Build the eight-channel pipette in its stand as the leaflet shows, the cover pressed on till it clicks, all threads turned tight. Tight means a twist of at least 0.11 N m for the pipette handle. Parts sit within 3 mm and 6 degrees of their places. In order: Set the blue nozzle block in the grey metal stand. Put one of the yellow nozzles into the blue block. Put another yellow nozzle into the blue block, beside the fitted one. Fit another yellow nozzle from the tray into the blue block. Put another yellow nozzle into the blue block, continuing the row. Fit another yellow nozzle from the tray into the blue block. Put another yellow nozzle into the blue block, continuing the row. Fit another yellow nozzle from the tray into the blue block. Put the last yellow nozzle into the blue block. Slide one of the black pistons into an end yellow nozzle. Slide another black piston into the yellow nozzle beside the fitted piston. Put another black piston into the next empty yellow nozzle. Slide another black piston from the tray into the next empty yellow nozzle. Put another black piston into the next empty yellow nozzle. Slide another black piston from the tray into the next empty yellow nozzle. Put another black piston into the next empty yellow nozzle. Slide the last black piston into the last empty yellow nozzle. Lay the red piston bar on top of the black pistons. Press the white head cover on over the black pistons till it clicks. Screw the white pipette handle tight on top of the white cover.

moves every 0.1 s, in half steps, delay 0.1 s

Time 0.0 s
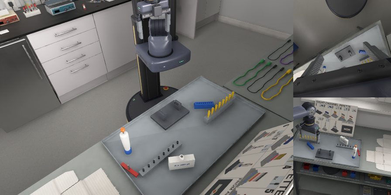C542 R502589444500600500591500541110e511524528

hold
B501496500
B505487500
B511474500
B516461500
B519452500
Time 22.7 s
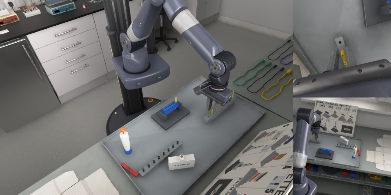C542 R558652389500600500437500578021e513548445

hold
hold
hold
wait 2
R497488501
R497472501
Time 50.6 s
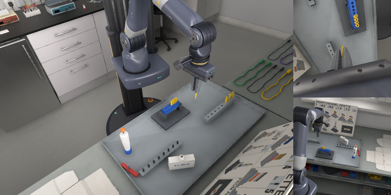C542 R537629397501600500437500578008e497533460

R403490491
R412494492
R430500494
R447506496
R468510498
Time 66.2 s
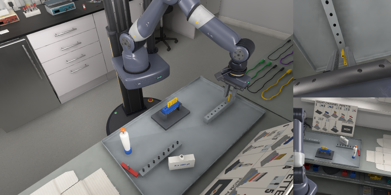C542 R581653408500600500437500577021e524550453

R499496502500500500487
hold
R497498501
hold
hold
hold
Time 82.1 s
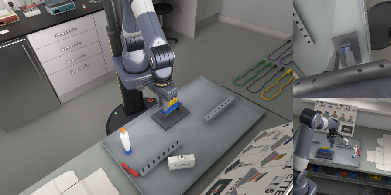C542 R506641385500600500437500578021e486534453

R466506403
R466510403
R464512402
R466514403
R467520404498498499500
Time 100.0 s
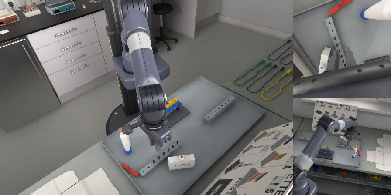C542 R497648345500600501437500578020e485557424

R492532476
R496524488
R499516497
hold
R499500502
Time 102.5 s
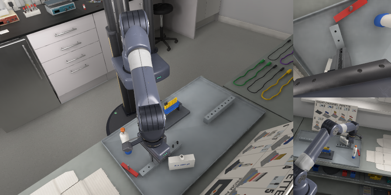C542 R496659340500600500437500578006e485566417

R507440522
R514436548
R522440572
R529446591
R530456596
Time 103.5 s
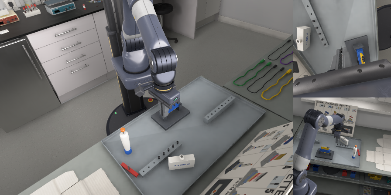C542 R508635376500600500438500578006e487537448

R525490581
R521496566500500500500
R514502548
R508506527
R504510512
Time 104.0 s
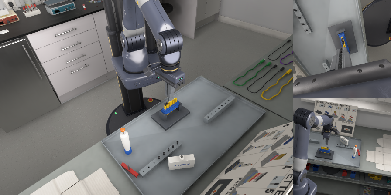C542 R515633397500600500438500578006e487530463

hold
R499502502
hold
hold
R495506497
R490512493
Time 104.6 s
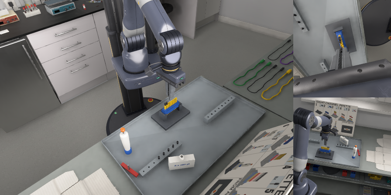C542 R515634397500600500438500578006e487530463

R492514494
R497512498
R499510502
R499508502
R500508500
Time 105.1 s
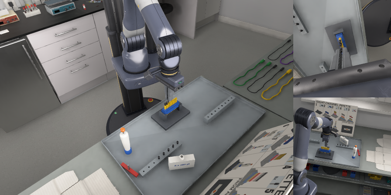C542 R514638397500600500438500578006e487531461

R500506500
R499504502
hold
hold
hold
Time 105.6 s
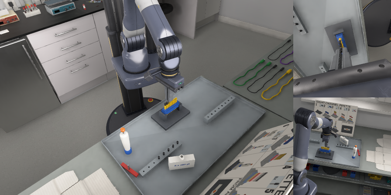C542 R514639396500600500438500578006e488531461

R497506501
R497510501
R499516502
R499522502
R499524502
R499524502
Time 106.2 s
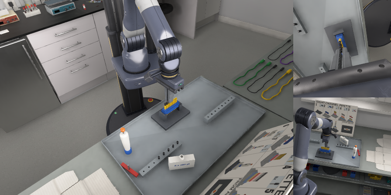C542 R514640396500600499438501578006e488531460

R499522502
R497518501
hold
hold
R499508502
R499504502500500500511
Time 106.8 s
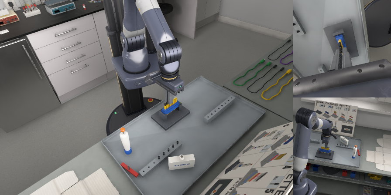C542 R514643396500600499438501578006e488532458

R499502502
hold
hold
hold
hold
R498484499500500500503
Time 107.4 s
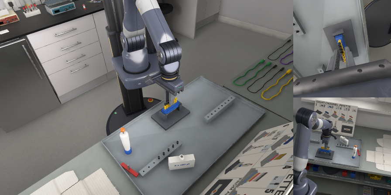C542 R514643397500600499438500578017e488532458

R497470493
R491468470
R484478444
R479492419
R476504402
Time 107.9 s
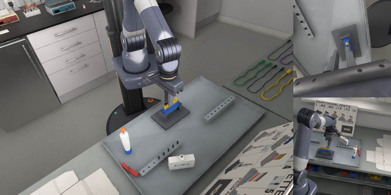C542 R512637388500600500438500578020e488533457

R473516396
R473522396
R474528401500498500500
R473534403
R477540411
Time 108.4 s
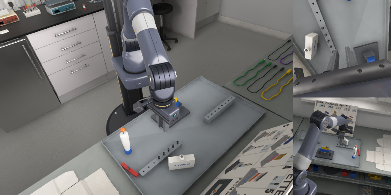C542 R505643360500600501437500578020e488545436

R482542426
R485542447
R490538467
R495528485
R498518496
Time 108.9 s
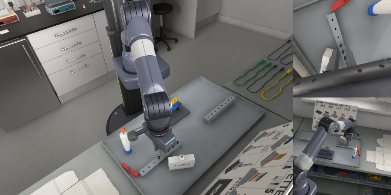C542 R501654344500600500437500578020e487561421

R499508502
hold
hold
hold
R500510500
R500520500
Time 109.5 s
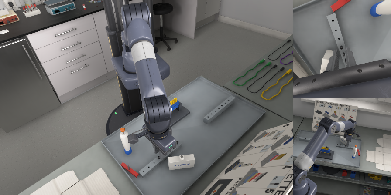C542 R500656343500600500437500578020e487562420

R499520502
R499512502
R499506502
hold
hold
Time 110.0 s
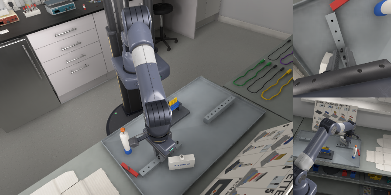C542 R500660343500600500437500578020e488564418

R499498502500500500480
hold
hold
hold
hold
hold
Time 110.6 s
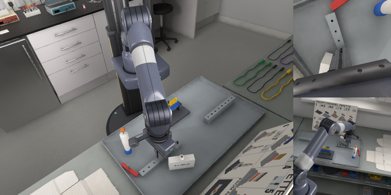C542 R500660343500600500437500578006e488564418

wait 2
R499486502
R501472503
R502452508
R504440519
R512436544
R520440568
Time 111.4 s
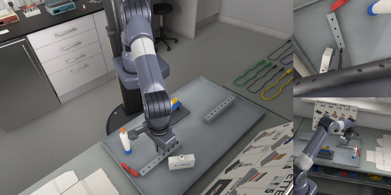C542 R501651345500600500437500578006e487559422

R525446586
R526456591
R526464594
R526468599
R527474597501502498500
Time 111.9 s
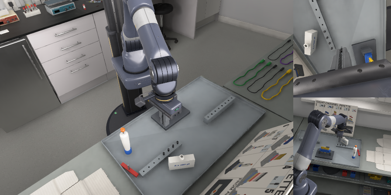C542 R508637367500600500437500578006e488541441

R525478596
R524484588
R520488578
R517496561
R512502547
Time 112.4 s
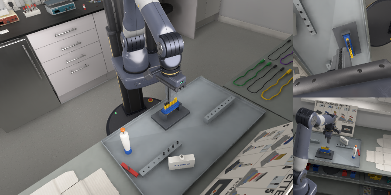C542 R515632392500600500438501578006e487531460

R507508526
R504510512
R499508504
hold
hold
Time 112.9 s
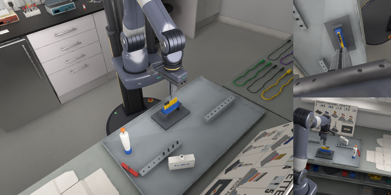C542 R517634399500600500438500578006e487530464

hold
R495504497
R493510493499502502500
R494514494
R497512498500500500500
R497510501
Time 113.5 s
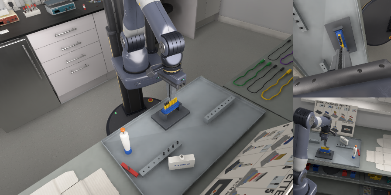C542 R516636398500600500438500579006e488530462

R499510502
R499512502
R499514502
R499518502
R499520502
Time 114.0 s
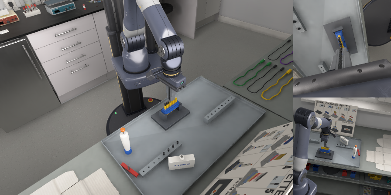C542 R516639398500600500438500579006e488531461

R499520502
R499518502
R499516502
R499514502
hold
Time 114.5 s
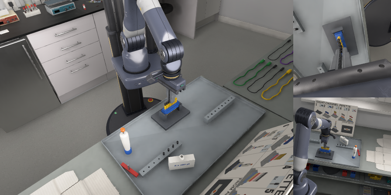C542 R516642398500600500438500579006e489532459

hold
R499508502
R499502502500500500511
hold
R500500500
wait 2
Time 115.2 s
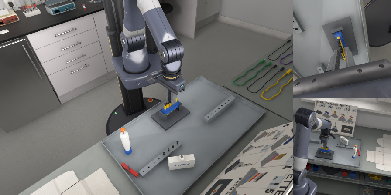C542 R516643398500600500438500579017e489532459

hold
R500484500500500500503
R498472496
R492470473
R488476446
R482490421
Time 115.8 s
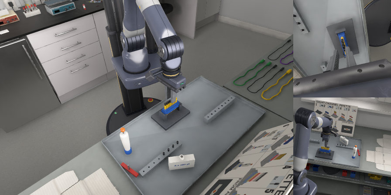C542 R515638394500600499438500579020e488531460

R479504405500498500500
R476516398
R478522399
R480530400
R479536405
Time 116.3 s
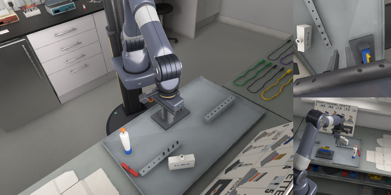C542 R509641367500600500437500578020e489541442

R481540416
R484542430
R489540452498498499500
R493538471
R496528488
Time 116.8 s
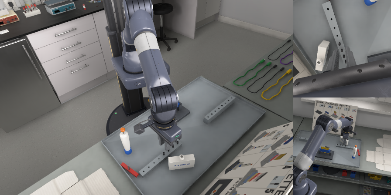C542 R505652348500600500437500578020e489557424

R498518496
R500508500
hold
hold
hold
R499510502
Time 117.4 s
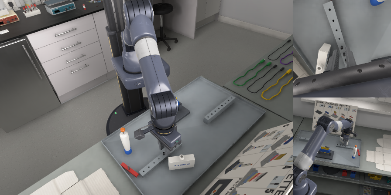C542 R505656347500600500437500578020e489560422

R498520503
R498518503
R499512502
hold
hold
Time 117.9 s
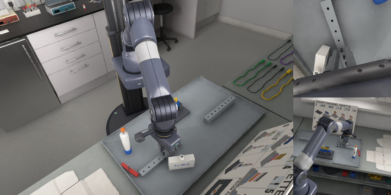C542 R505660347500600500437500578020e490561421

R499498502500500500480
hold
hold
hold
hold
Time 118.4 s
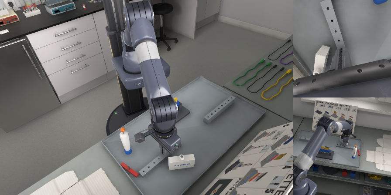C542 R505660347500600500437500578006e490561421

hold
R499488502
R501472503
R500454507
R503442517
R510438540
R516438563
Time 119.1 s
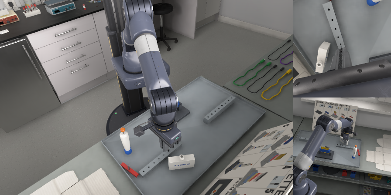C542 R505651349500600500437501578006e489557424

R520444583502502501500
R521454588
R523462592
R522468594
R521474595
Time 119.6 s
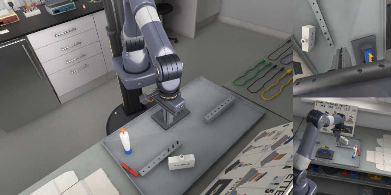C542 R511637370500600500438500578006e489541443

R522478594
R520484585500502500500
R516490573
R514496559
R511502545
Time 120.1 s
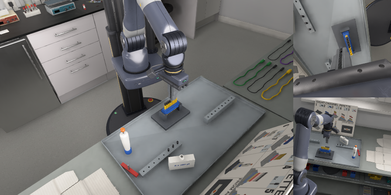C542 R517632394500600499438500579006e488531461

R507508526
R502510511
hold
hold
hold
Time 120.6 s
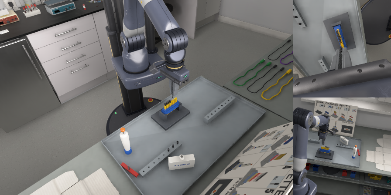C542 R519634400500600500438500579006e488530465

hold
R495506497
R490514493
R491514496
R496512499
R499510502
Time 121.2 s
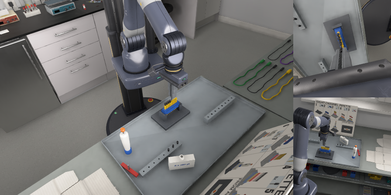C542 R518637399500600500438500579006e488530463

R500510500
R500512500
R499514502
R499516502
R499522502
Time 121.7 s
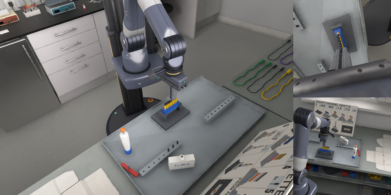C542 R518640399500600500438500579006e489531461

R499522502
R499522502
R499520502
R499520502
hold
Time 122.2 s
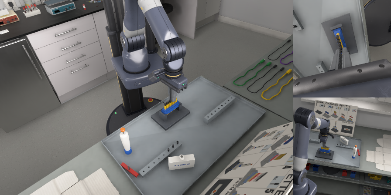C542 R518642399500600499438500579006e490532460

hold
R499508502
R499504502503500499511
R499502502
hold
hold
